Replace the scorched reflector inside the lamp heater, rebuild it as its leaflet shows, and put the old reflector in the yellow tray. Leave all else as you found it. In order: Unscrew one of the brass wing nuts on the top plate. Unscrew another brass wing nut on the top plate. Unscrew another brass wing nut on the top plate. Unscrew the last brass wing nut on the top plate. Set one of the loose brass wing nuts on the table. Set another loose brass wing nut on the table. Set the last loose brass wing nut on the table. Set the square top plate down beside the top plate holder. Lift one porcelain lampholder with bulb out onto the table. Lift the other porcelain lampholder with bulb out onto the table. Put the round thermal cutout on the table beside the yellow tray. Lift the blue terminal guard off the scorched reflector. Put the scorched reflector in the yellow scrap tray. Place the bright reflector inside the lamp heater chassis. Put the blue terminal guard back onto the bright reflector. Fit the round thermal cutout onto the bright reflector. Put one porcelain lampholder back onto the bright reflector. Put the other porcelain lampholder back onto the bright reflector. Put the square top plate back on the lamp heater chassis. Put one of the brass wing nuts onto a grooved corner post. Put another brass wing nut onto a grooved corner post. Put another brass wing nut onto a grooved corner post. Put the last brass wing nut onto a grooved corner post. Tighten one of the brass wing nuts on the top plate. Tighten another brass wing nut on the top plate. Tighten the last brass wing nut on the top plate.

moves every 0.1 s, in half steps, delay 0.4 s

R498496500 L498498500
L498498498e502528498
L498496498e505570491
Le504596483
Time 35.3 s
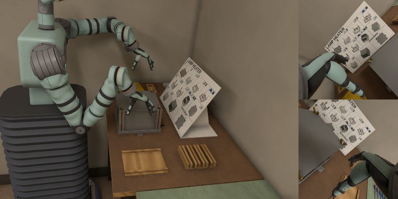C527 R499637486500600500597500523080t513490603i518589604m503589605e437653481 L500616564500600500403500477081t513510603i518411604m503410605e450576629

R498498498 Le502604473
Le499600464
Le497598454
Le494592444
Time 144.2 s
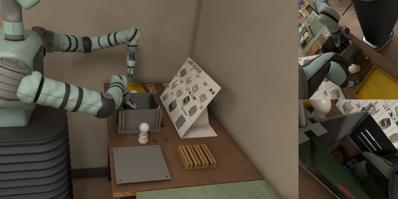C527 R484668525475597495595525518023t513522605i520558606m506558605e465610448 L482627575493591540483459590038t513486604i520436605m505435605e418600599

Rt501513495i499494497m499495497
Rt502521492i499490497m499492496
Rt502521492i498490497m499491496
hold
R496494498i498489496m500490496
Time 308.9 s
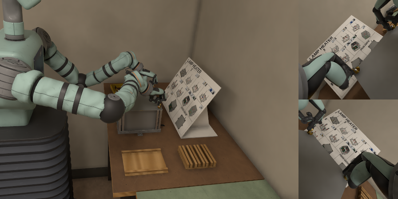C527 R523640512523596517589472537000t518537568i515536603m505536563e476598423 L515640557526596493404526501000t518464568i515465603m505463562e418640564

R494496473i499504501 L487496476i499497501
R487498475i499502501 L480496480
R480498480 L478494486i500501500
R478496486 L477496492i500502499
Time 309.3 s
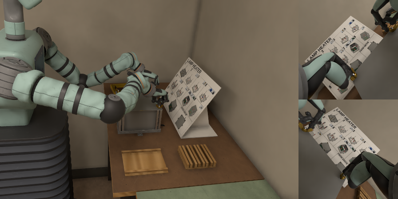C527 R525640509523596517589472537000t518537568i515539604m505536563e476598420 L516640553526596492404527501000t518463567i514459605m505463562e419640561

R477496492 L476496500i500503499
R478496501i500495498 L478496505
R479496508i501494498 L482496511i501506498
R481496513i501493498 L487496518i501508498
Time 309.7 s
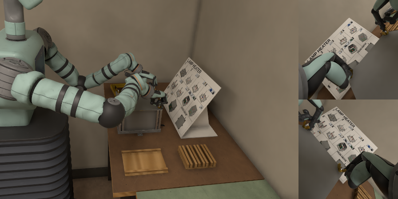C527 R523640506523596517589472536000t518537568i514546606m505536563e475599417 L513640551527596493404527501000t518463567i513454606m505463562e417642560

R487496520i501491497e502496516 L493496525
R492496527i501493498 L499496530i501509497
R497496531 L504496535i500508498
R505496528 L510496535i500507498
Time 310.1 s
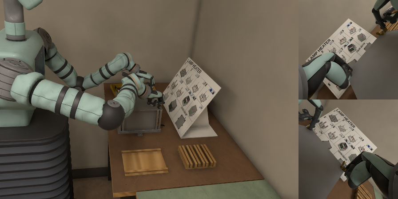C527 R520640505523596517589472536000t518537568i514545606m505536563e475599416 L511640551527596492404527501000t518463567i514452607m505463562e415643561

R512496523i500501500 L517500521i500505498
R519498511 L520500505i500502499
R522498499i500501500 L521496492i500499500
R519498493i499502501 L517496486i499497501
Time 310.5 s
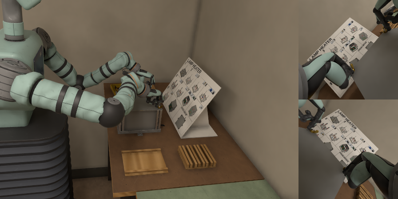C527 R519640510523596517589472536000t518537567i515537603m505536563e475599420 L511639555526596493404527501000t518463567i515463603m505463562e415642563

R517498488i499503501 L513496482i499496501e512498483
R512498483i499504501 L505496478i499496502
R507498479 L501496474i499496501
R501498474i499504501 L494496473i499497501
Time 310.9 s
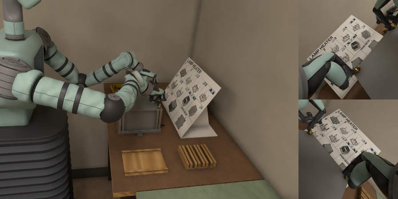C527 R523640512523596517589473537000t518536568i515535603m505536563e476599423 L515640557526596492404526501000t518464568i515465602m505463562e418640564

R495498472i499505502 L487496475
R488498473i499505502 L481496478i500501500
R481496478i499505502 L476496485i500502499
R478496486i500501500 L475496493i500503499
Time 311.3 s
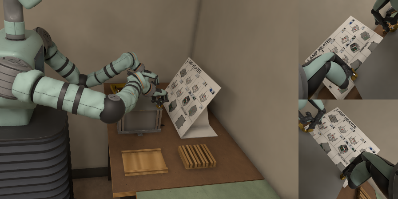C527 R525640510523596517589472537000t518536568i515537604m505536563e476598421 L517640554526596493404527501000t518463567i515461604m505463562e419640561

R476496496i499500500 L475496502i500505499
R477496503i500499500e500498500 L477496507i500503499
R479496508i500498500e502498505 L481496513i500504499
R482496510i501494498e501500507 L487496514
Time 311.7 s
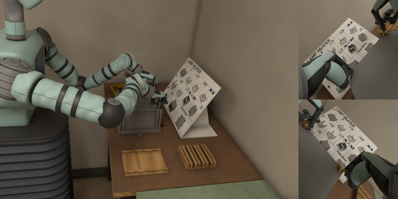C527 R523640505523596517589472536000t518537568i514546606m505536563e475599417 L513640550527596493404527501000t518463567i514457605m505463562e417642559

Ri501493498
Ri501492498 L495496506i500504498
Ri501491497 Li500503499
Ri501493498
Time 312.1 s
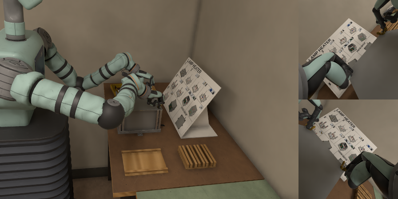C527 R519640506523596517589472536000t518537568i513546606m505536563e475599416 L510640552527596493404527501000t518463567i514459605m505463562e414644561

hold
R495498506i500499500 L498498504
R496498514 L501498512
R498496519i499500500 L505498518
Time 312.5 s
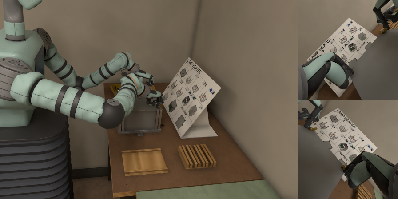C527 R519640506523596517589472536000t518537567i515539604m505536563e475599417 L510640553526596493404527501000t518463567i515463604m505463562e414644561

R504496521i500501500 L509498519i500499500
R508496521i499502501 L512498517
R512496517 L517498510
R516498509i499503501 L520496505i499498501
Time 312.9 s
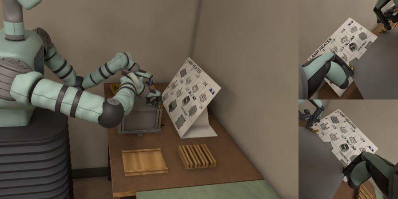C527 R519640508523596517589472536000t518537567i515537604m505536563e475599418 L510640554526596493404527501000t518463567i515463603m505463562e414644561

R518498504i499503501 L519496497i499497501
R521498498i499504502 L518498490
R520498489 L514498484i499495502
R515498482i499507503 L509498480
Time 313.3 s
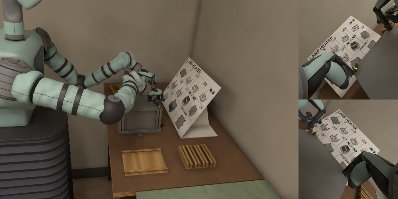C527 R521640512523596517589472537000t518537567i515536603m505536563e476599423 L514640557526596492404526501000t518464568i515466602m505463562e417641563

R508498477i499506502 L503498475i499495502
R501498474i499506502 L494496473i498494502
R494498473i499506502 L486496474i498494502
R489498475i499504501 L481496478i499497501
